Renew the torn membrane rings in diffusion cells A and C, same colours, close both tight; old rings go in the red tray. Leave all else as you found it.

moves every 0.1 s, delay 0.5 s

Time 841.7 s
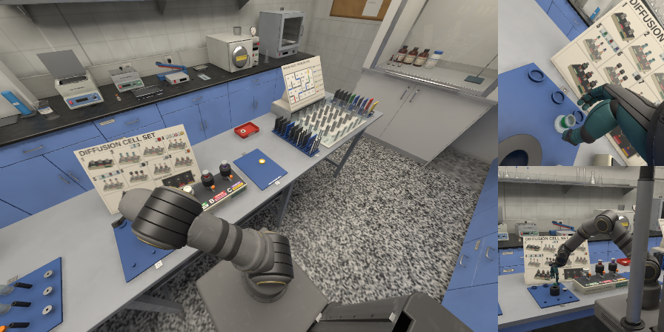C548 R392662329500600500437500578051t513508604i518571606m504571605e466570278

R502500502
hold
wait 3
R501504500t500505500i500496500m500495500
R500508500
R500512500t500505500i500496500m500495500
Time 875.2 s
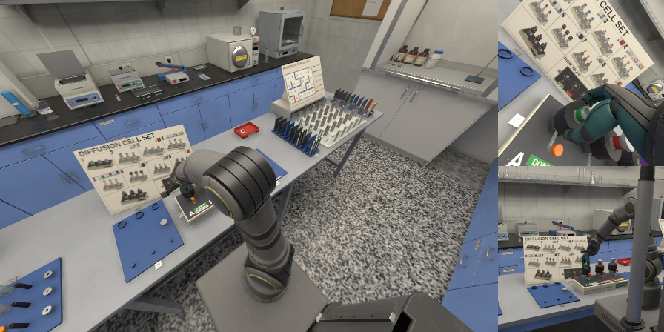C548 R433647347500600498464502593046t512510605i517569605m503568605e494554283

R498499501501573500500
R499499501501573500500
R499499501500573500500
R499499501499569500500
R499499500499560500500
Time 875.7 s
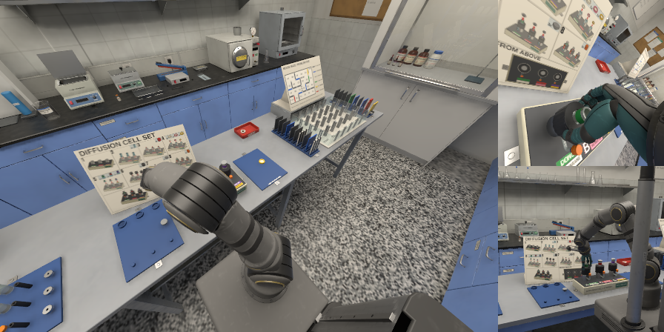C547 R433647348500600500555500583046t512508604i517568605m503567605e477562281

R499499500499546499500
R499499500500528499500
hold
R499499501500505500500
hold
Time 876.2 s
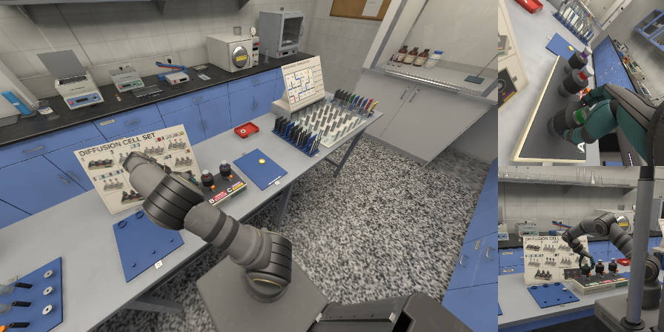C547 R433647347499600500600501509046t512509604i517568605m503568606e462578291

hold
R500499501500499500500t503516498i500489499m500493498
R500499501500496500500t501507500i500495500m500497500
R499499501500490500500t500499500i500501500m500501500
R499499501500481500500t500499500i500501500
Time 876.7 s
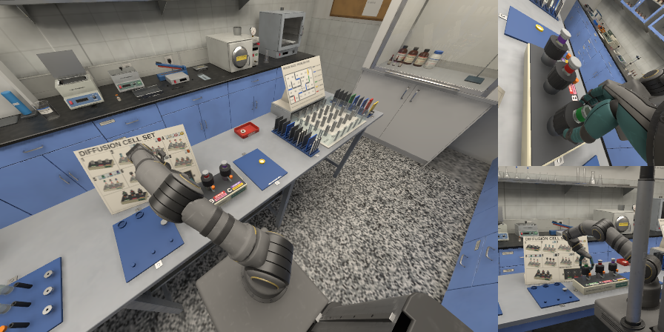C547 R433647347500600500599500484046t513509604i517569605m503568606e461582295

R500499501500464500500t500498500i500502500m500502500
R500499500500448500500t500498500i500502500m500502500
R500499500500437500500t500495500i500504500m500505500
R500499499500433500500m501505500
R500499499500431500500t500497500
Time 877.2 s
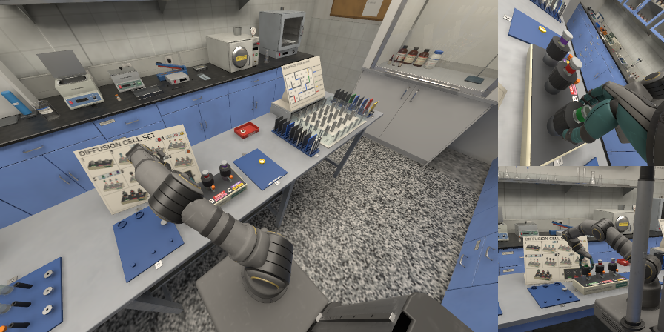C548 R433647347500600500600500497050t513508604i517571605m503570606e461581293

R501499499500430500500m501501499
R500500499500430499500
R500500499500431500500
R500500499500431500500
R501500499500433500500
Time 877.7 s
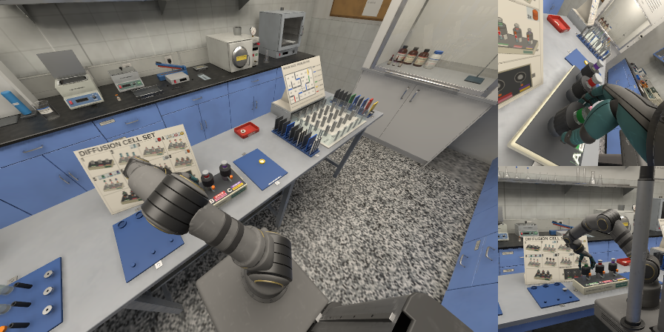C548 R433647347500600500566500575059t513503604i517575605m503576606e471567282

R501500499500443500500
R501499500500456501500
R500499501500465501500
R500499502500469501500
R500499503500470501500
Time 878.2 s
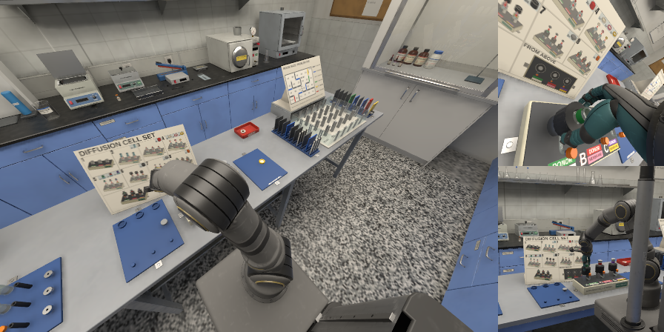C548 R433647347501600499474501596059t513503604i517575605m504575605e490555281

R501499503501471501500
R500498502501471501500
R500499501500470500500
R499499501500470500500
R499499501499461501500
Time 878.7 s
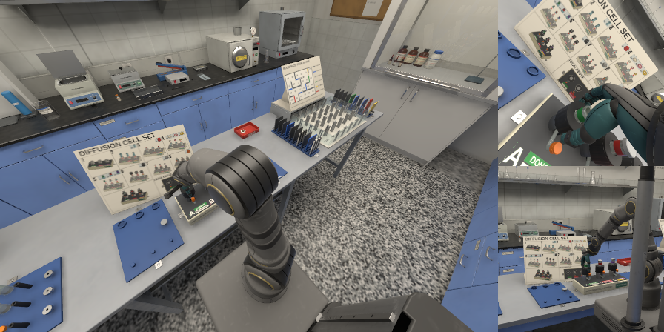C548 R433648347501600499430501572059t513503604i517575605m504575605e498554286

R499498501499449501500
R500498502499438501500
R500498502500433502500
R501500501500431501500
R502501501500431501500
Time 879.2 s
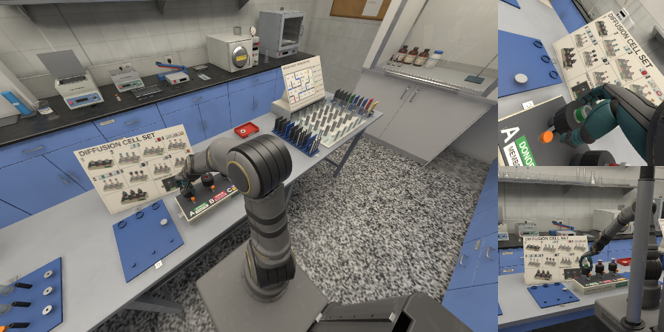C548 R433648347501600500406501533059t513503604i517575605m504575605e505555296

R502501501500431500500
R502502502500431499500
R501502501500431499500
R501502501500431498500
R501501500500436498500
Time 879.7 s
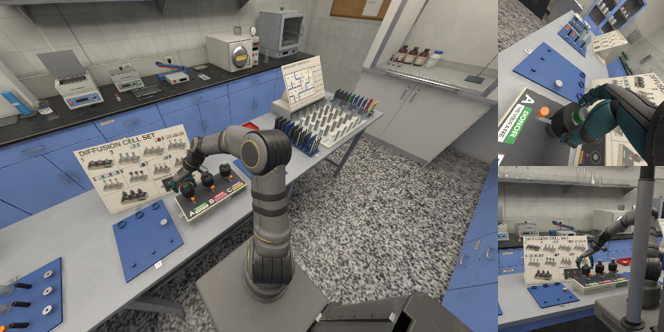C548 R432647347499600501413500450059t513503604i517575605m504575605e507566316

R501501500500443498500
R501500500500459499500
R500500500500476499500
hold
hold
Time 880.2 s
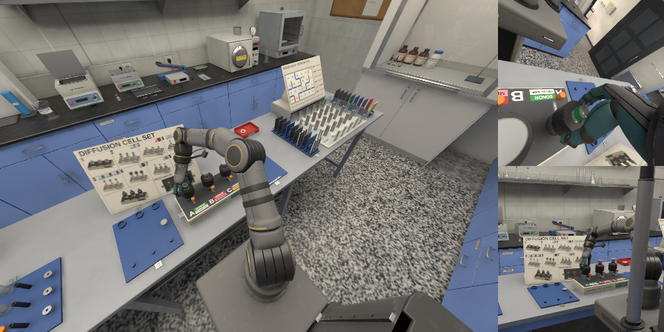C548 R433647347499600500501500400059t513503604i517575605m504575605e493583327

hold
hold
R501500500501501500500t500504500i500495500m500496500
R501500500501502500500t500505500i500494500m500495500
R501500500500503500500t500505500m500495500
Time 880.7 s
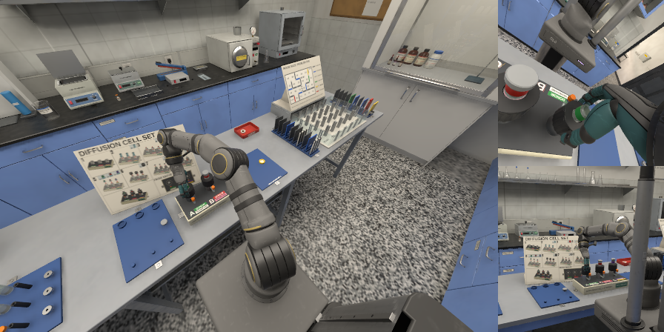C548 R433647347500600499529499404059t513503604i517575605m504575605e485589327

R501499500500505500500t500505500i500495500m500495500
R502499501500511500500t500505500i501500500m500495500
R502499501500520500500t500499500m500498500
R502500500500537500500t501511500i500492500m500497500
R502500499500553500500t502523497i499484499m500493499
R502500499500564500500t503533493i499479497m500489498
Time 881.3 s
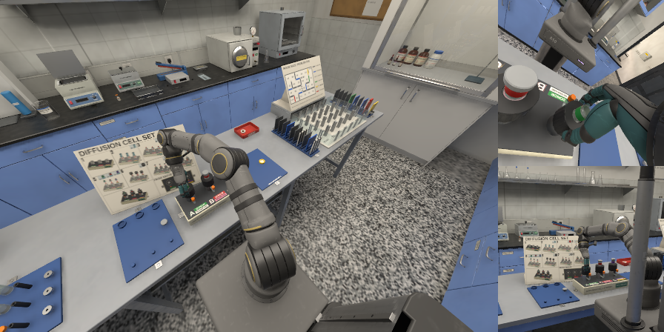C548 R433647347500600500526500404050t513507604i517571605m504570605e486588327

R501499499500569500500
R500499499499571500500t504533492i499479496m500488498
R500499499499572501500
R500500499500572501500
R499500499500571500500t504533491i499480496m500489497
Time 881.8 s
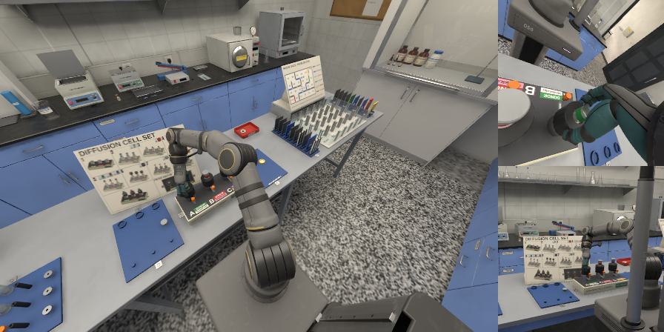C548 R434647347500600501483501401047t512509605i518568606m504569605e497580326

R499500499500571500500
R499500499500569500500
R500500499500558500500
R500500500500546500500
R500500500500536501500
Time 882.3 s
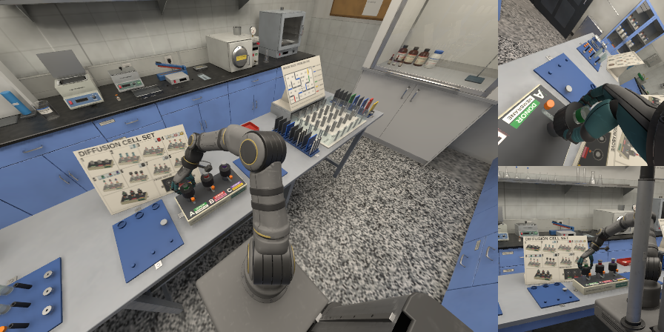C548 R433647346500600500404500471046t512509605i517567606m503568605e508563311

R499500500501531500500
R499500499501530500500
R499499499500529500500
R499499499500529501500
R499499500500528500500
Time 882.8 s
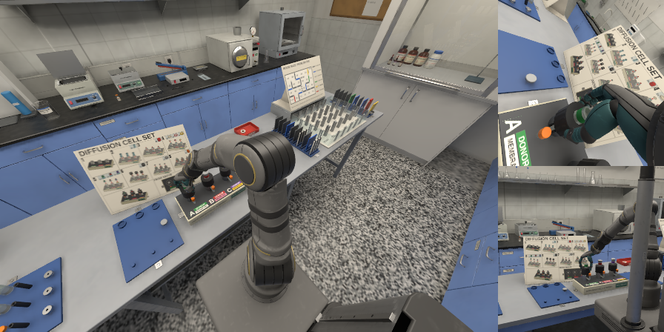C548 R433648347501600499410501543046t512510604i517568606m503568605e504555294

R499499500500528500500
R499499501501532499500
R498499501501545499500
R498499502501558499500
R499499502501567500500
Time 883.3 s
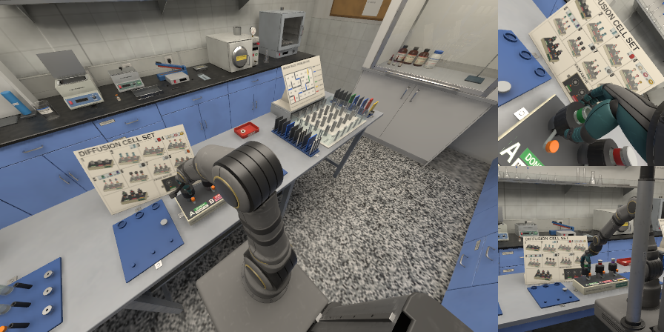C548 R433648346500600499438501579046t511510604i517569605m503569605e497554285

R499499502501570500500
R499499502501571500500
R500499502501568499500
R500499501500562499500
R501499500500554499500
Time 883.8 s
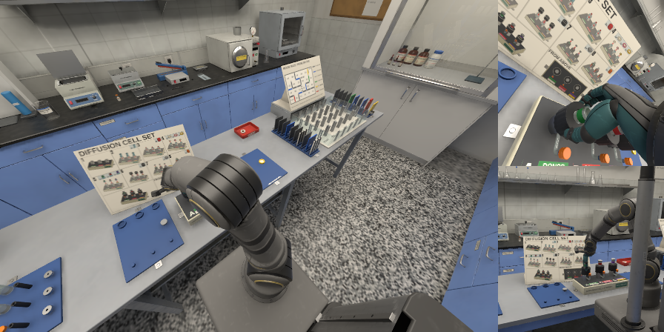C547 R433648347500600499500501600046t512510604i517568606m503569605e486557280

R501499499499545500500t508532492
R501499499499537500500
R501499498499530500500t512531492m500486497
R502499497500524500500t516531492
R502499496500516500500t519531493
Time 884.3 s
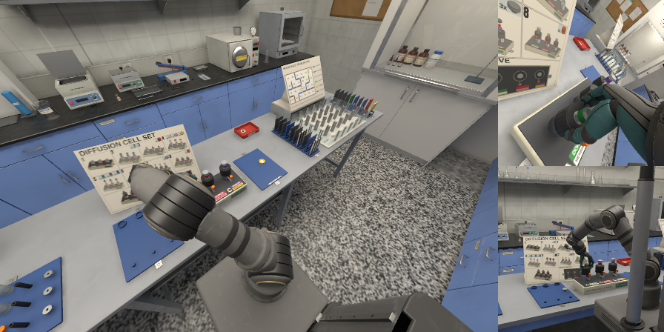C548 R433648348500600500580500561045t508510604i518568606m503569605e468569282

hold
Rt520532492i496479495
hold
Rt520531492
Rt515529493i496479495m500489497
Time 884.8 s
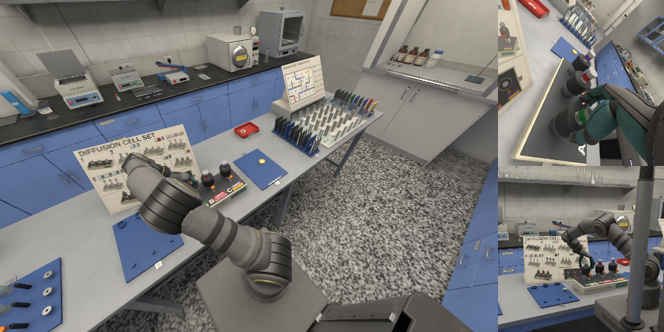C548 R433648347500600500596499526044t503511603i521567606m504569605e463576287

R500499501500503500500t509513499i498491499m500495499
Rt499500500i500500501m500501500
R500498501500504500500t500499500i500501500m500501500
Rt501498500i500501500m500501500
R500498501500503501500t501498500i500501500m500502500
Rt501496500i500503500m500504500
R501498500500502500500t505491500i498508499m500508500
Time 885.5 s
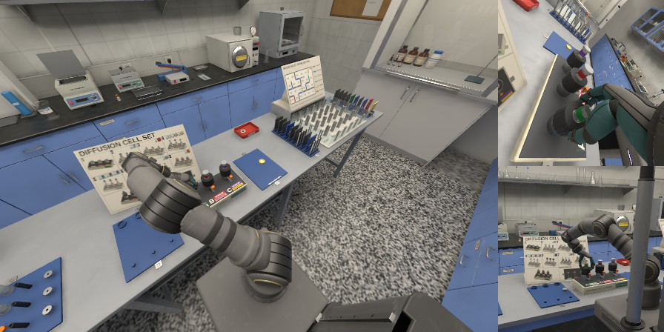C548 R433648347500600501597499522045t504511604i521569606m503569605e462577287

R501499500500502500500t506494501i497507500m500506500
R501495500t506497501i497503500m500502500
R501489501t504501501i498498500m500498500
R501488501500484500500t503501500m500497500
R501492501500462500500t502501500
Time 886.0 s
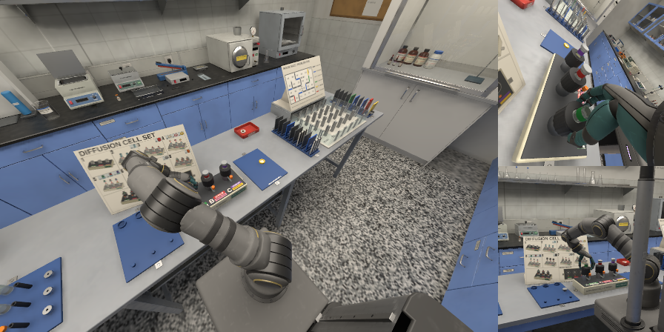C548 R433647347500600501598500518055t505506604i521574606m503574605e462577288

R501496500500443499500
R500498499500433499500
R500499500500429499500
R500499500500428500500
R500490499500439500500
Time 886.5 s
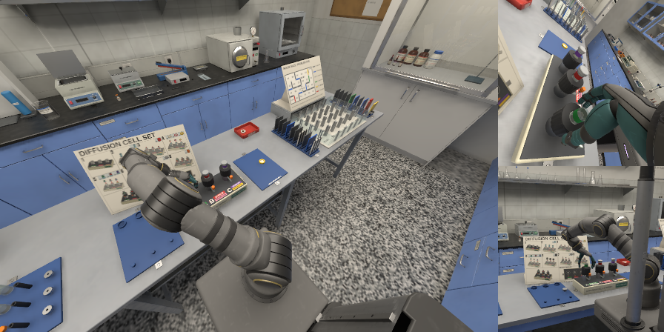C548 R433644347500600501597500525059t512503605i518575606m503576605e465573285

R500475498500454500500
R491469490500468500500
R480471479500476500500
R468486467500478500500
R461501460500479500500
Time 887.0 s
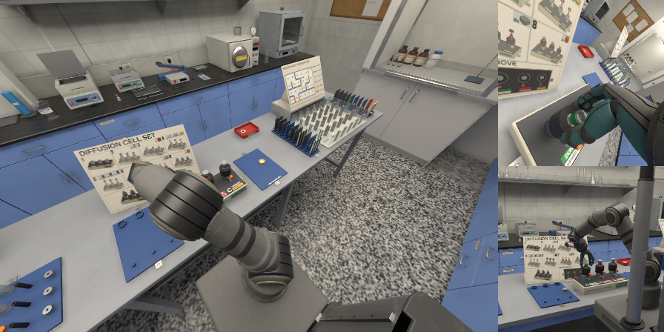C548 R433643348500600500537500593059t512504604i518575606m503575605e483558279

R459518458500479500500
R460531459500479500500
R466543465499479500500
R472551471499479500500
R479555479499479500500
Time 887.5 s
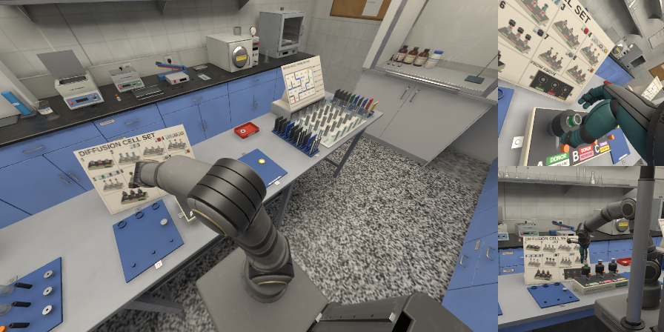C548 R425634338500600501489499599059t512504604i518575606m503575605e492554277

R486555486500479501500
R493548493500479501500
R498537497499479501500
R501523500499484500500
R501511501
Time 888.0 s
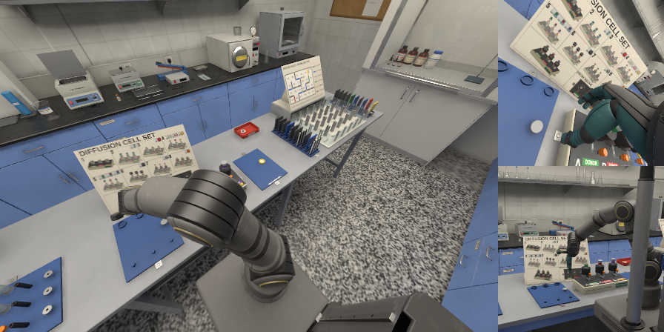C548 R412649324501600501463500593059t512504604i518575606m503575605e482559275

R501504501500496500500
hold
hold
hold
R500504501t500504500i500497500m500496500
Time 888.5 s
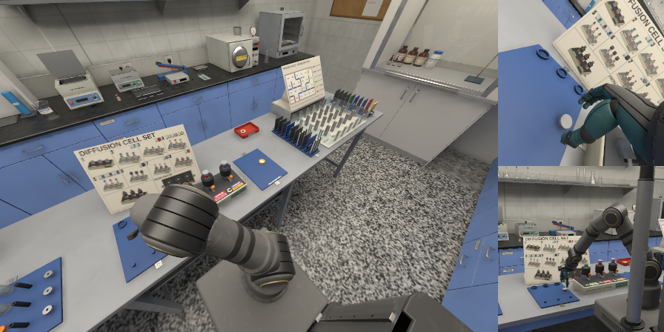C548 R409665321500600500439500579059t512504604i518575606m503575605e474563274

R500508501t500505500i500496500m500495500
R500512501i500496500m500495500
R500512501t500505500i500496500m500495500
R500511501t500504500i500496500m500495500
R500509501t500504500i500495500m500495500
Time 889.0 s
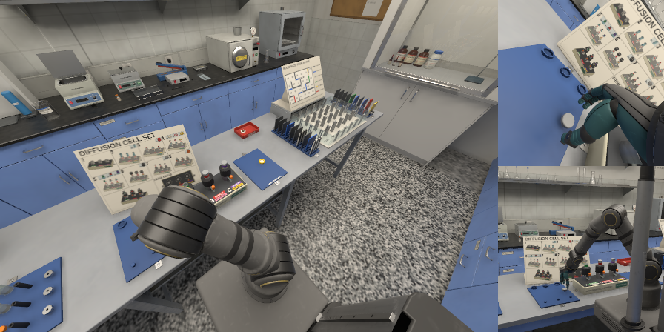C548 R409667321500600501437500578056t512505604i518574606m503573605e474564273

R501507501t500504500i500495500m500495500
Rt500504500i500495500m500495500
Rt500504500i500495500m500495500
Rt500504500i500494500m500495500
Rt500504500i500494500m500495500
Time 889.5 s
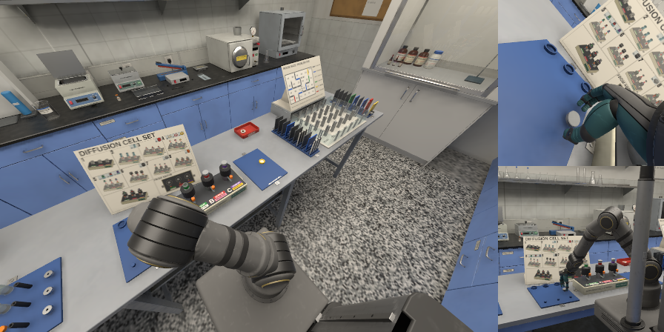C547 R409671322500600501437500578042t512511604i518567606m503566605e470567271

Rt500504500i500494500m500495500
Rt500504500i500494500m500495500
Rt500504500i500494500m500494500
Rt500505500i500494500m500494500
Rt500500499i500499500m500497500
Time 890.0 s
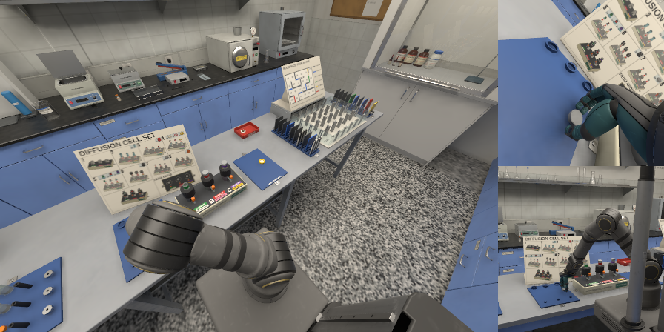C548 R409672321500600501437500578030t513516605i518560606m503559605e469568270

Rt501506499i500496499m500499499
Rt501512497i499493497m500498498
R500496501500496500500t501516497i499491497m500496498
R500489501500491500500
R501477501499485500500i500491497m500495498
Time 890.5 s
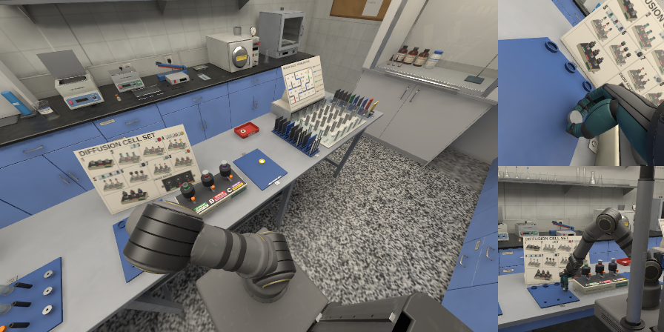C548 R409672321500600501437500578022t512519605i518554606m503553606e469568270

R503463502499482500500
R505450506499481501500
R509442510500482501500e560474538
R514440515501482501500e558480525
R519444520501482500500e551485513
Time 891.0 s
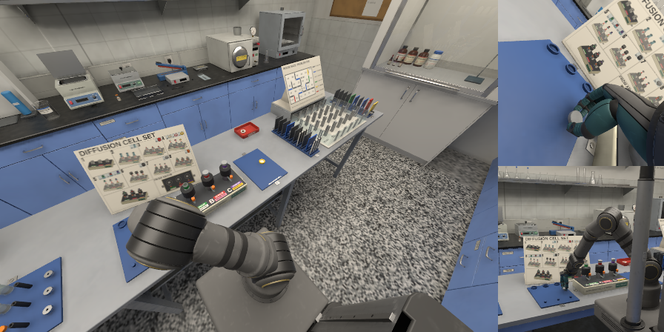C547 R409668321501600500429500571020t512520605i518553605m503553605e472565273

R524449525500482500500e543489505
R530455532499481500500
R535461538499480500500
R538471541499480501500
R538481541499480501500
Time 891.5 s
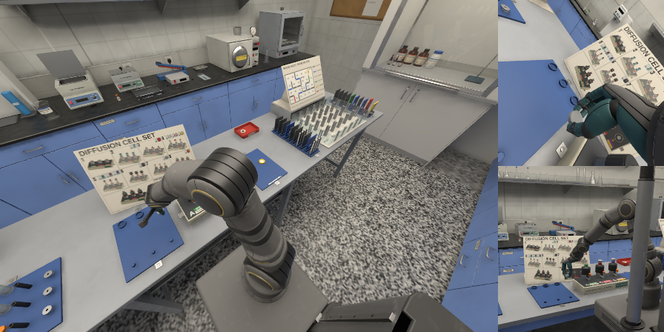C548 R414646327500600501414500551020t512520605i518553605m503553605e494555287

R531493534499480501500
R523501525500480501500
R513504515500485500500
R507503507500492500500
hold
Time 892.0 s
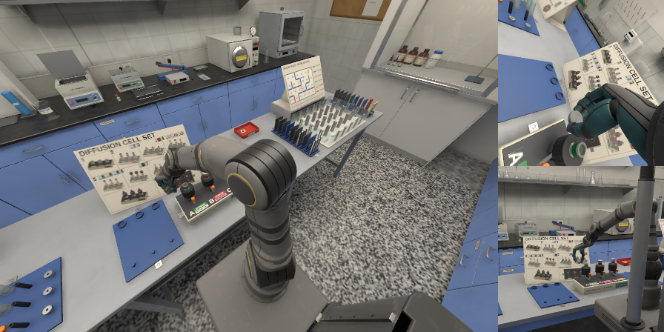C548 R427634341500600500404500529020t512520605i518553605m503553605e505553288

hold
hold
R501503499
R501506498
R501508498
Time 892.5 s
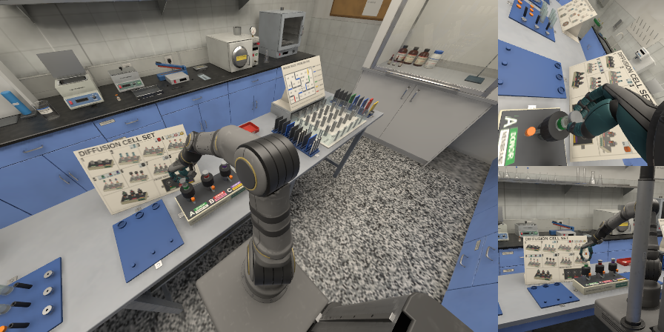C548 R433634347500600500401500510020t512520605i518553605m503553605e507554294

R501509499
R500508500
R500507501
hold
Rt502515496
hold
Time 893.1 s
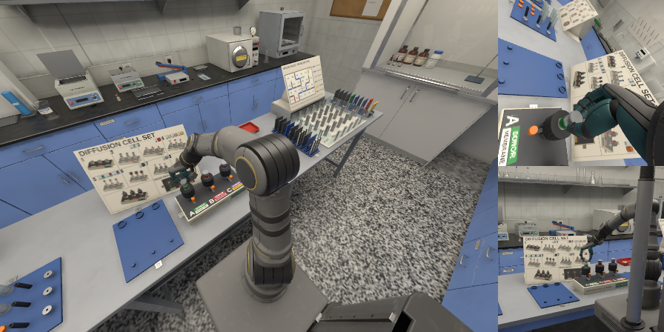C548 R433636346500600500401500511020t512520605i518553605m503553605e507555295

hold
Rt501507499i499495499m500498500
R500500500500501500500t500499500i500499500m500499500
R500500500500502500500i500501500m500501500
Rt500498500i500501500m500502500
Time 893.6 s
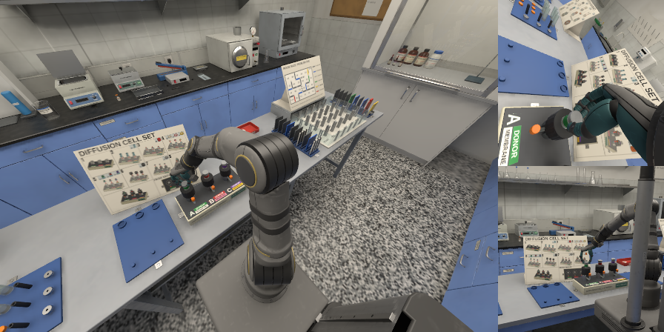C548 R433638346500600500401500510020t512520605i518553605m503553605e506555296

R500500500500502500500t500498500i500502500m500503500
R500499501t500498500i500503500m500503500
R500494501t500493500i500510500m500509500
R502488502t501489500i500515500m500514500
R507482505i500514500m501514500
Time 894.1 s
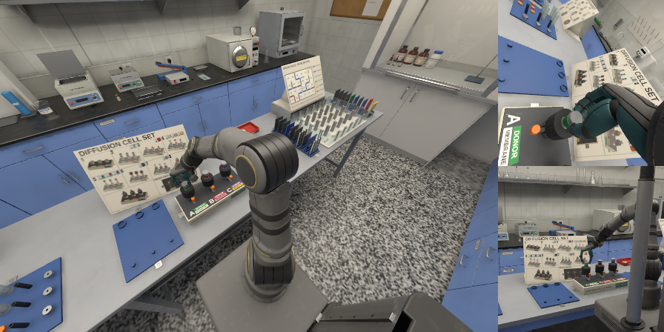C548 R433638346500600500401500512023t512518605i518554606m503554605e506555295

R514479511t501494500
R527482522500499500500
R538487532
R547493538
R550497540
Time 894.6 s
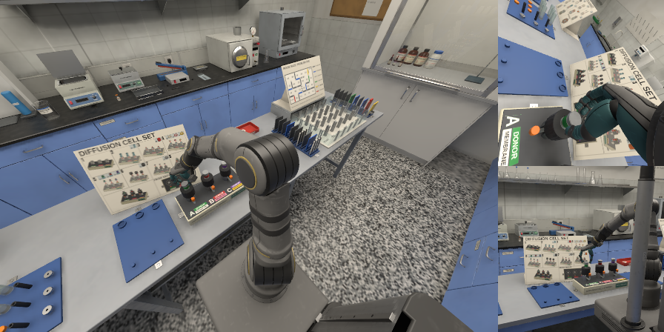C548 R433636346500600500401500513042t512510605i518566606m503565606e507554293

R552499541500499500500
R552501541t500501500
R548502538
R543503534500499499500
R533505526
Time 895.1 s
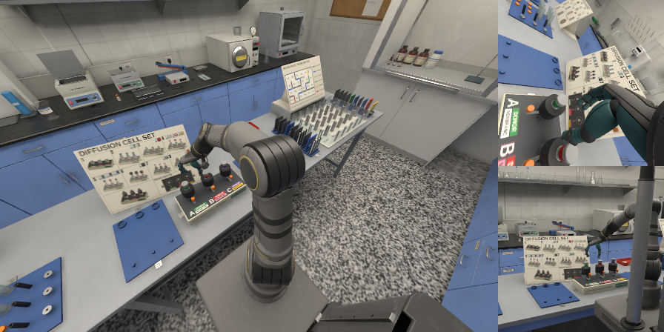C548 R448630359500600500401500512052t513506605i518572606m504572605e510554295

R523506519
R513504511
R506502505500500500500
hold
hold
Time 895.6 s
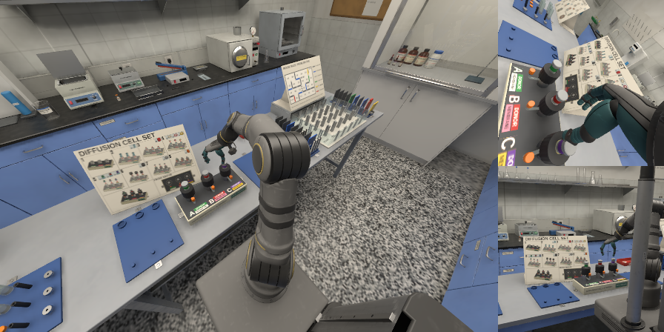C548 R465631373500600500401500511052t513507605i518572606m504572605e514558303

hold
R499506501t500504500i499496500m500495500
R499512502
R499516502i500496500m500495500
R500515501t500504500i500496500m500495500
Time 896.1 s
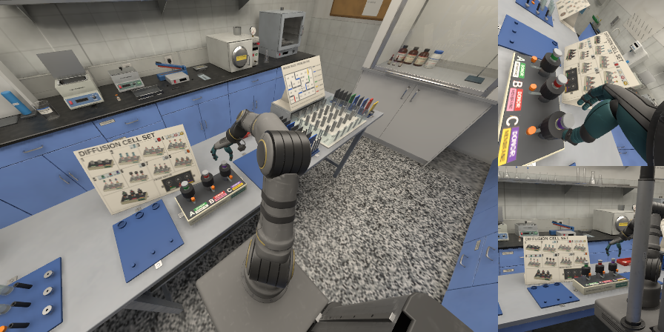C548 R470632377500600500401500511052t513507605i518572606m504572605e515559306

R500511500t500504500i500495500m500495500
R500508500i500495500m500494500
Rt500504500i500494500m500494500
Rt499504500i500494500m500494500
Rt499505500i500494500m500494500
Rt500505500i500493500m500494500
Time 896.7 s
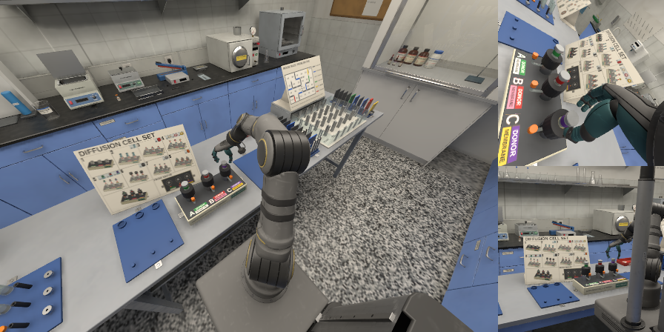C548 R470637377500600500401500511040t513513605i518566606m504564606e516560308

Rt500505500i500493500m500494500
Rt500505500i500493500m500494500
Rt500502499i500497499m500499499
Rt501507498i500495498m500498498
Rt501513497i500492497m500497498
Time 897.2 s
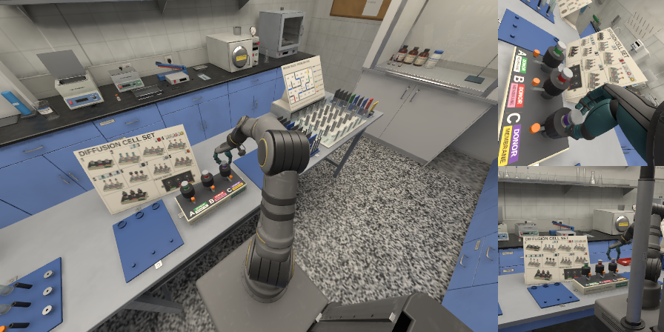C548 R470638377500600500401500511025t513518605i518557606m504555606e516561308

Rt501517496i499490497m500496498
R500496500500502500500t501516496
R500489500500508500500i499490497m500496499
R507482504500513500500
R519477511500516500500
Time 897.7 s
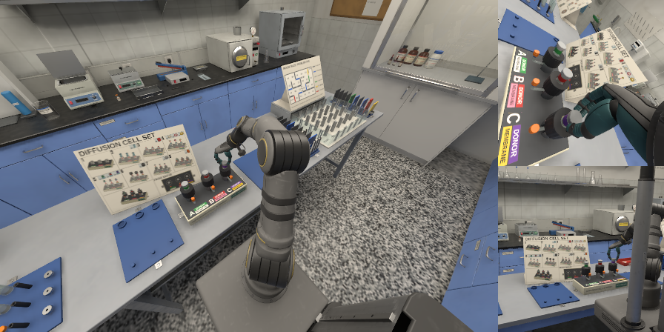C548 R470638377500600500401500511021t513519605i518554606m504553605e516561308

R534483519500517500500
R546496526500517500500
R551514529500517500500
R551530528500517500500
R545544525500517500500
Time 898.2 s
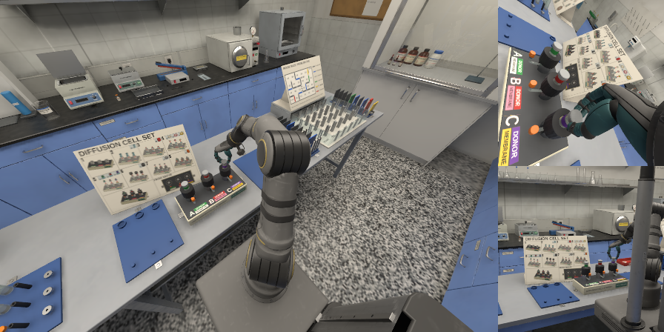C548 R472634378500600500402500522020t512521604i518554606m503553605e516559305

R537554520500517500500
R528560515500517500500
R520562511500517500500
R513558507500517499500
R507552503500517499500
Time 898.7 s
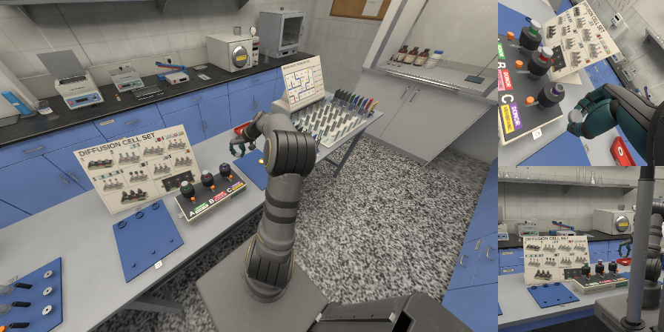C548 R491639389500600500411500545020t512521604i518554606m503553605e520561309

R503541501501517499500
R501531500501517500500
R500520500501514500500
R500511500500509500500
hold
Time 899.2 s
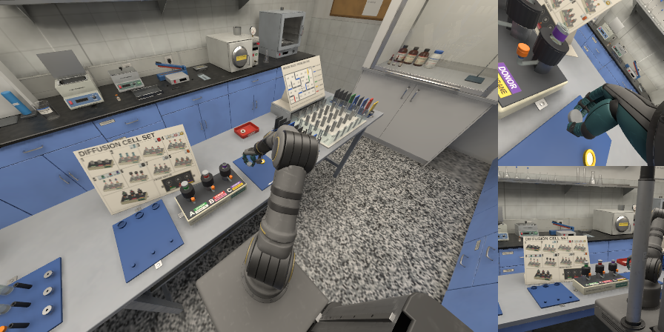C548 R499662394500600499422500563020t512521604i518554606m503553605e525569317

hold
hold
R499499500500501500500t502511498i500492498
Rt500504499i500497499m500499499
R499499500500502500500t500499500i500501500m500501500
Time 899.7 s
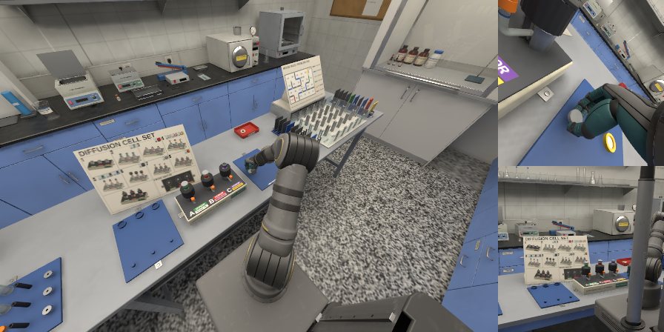C548 R500672394500600500436500577020t512521604i518554606m503553605e527572319

Rt500499500m500502500
R500500500500502500500t500499500i500502500m500502500
R500499500500502500500t500498500i500502500m500503500
R500493500500507500500t500495500i500507500m500507500
R500485500500512500500t500490500i500512500m500513500
